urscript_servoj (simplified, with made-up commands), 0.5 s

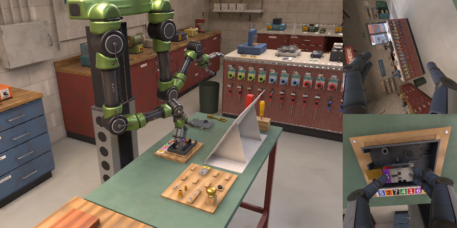R joints -64 -7 103 19 -60 149, 231 150 934, 0 0 -100, 0 -100 0, 54, tips 0 -35 145, 12 36 147, -12 36 147. L joints 75 -1 142 0 -108 -23, 233 659 1267, 48 82 -32, -35 -15 -92, 120, tips 0 69 145, 12 -68 147, -12 -68 147. Torso joints 796. Base. Camera 1015 -1283 1760, -47 80 -38, 87 50 -3
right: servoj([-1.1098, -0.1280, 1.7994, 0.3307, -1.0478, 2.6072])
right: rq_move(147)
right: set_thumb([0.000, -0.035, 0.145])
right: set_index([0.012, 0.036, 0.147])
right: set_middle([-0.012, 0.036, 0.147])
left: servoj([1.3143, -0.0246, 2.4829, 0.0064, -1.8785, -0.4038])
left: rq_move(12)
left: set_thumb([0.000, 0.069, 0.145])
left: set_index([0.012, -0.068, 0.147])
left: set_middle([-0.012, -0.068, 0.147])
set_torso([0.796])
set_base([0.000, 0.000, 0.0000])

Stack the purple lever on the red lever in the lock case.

right: servoj([-1.1108, -0.1265, 1.7509, 0.3396, -1.0019, 2.5902])
right: rq_move(177)
right: set_thumb([0.000, -0.018, 0.142])
right: set_index([0.012, 0.022, 0.145])
right: set_middle([-0.012, 0.022, 0.145])
set_base([0.000, 0.000, -0.0001])
